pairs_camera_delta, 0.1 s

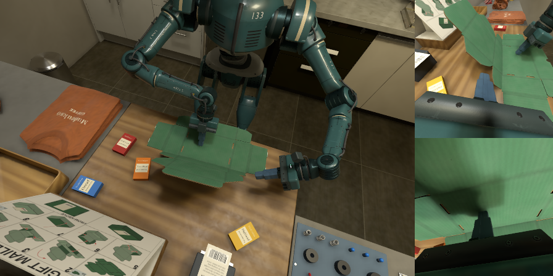R -27 19 913, -14 82 56, 97 22 -9, 0. L 175 127 731, -90 19 40, 19 -65 73, 0. Base. Camera 1594, 5 -54 -84

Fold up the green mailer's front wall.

R: position x=-2 y=+5 z=+9 rotation rx=+10.7 ry=+2.3 rz=-0.8 | L: position x=+11 y=-33 z=+30 rotation rx=-16.0 ry=+11.9 rz=+5.0 | base forward=+0 left=+0 turn_left=+0.0
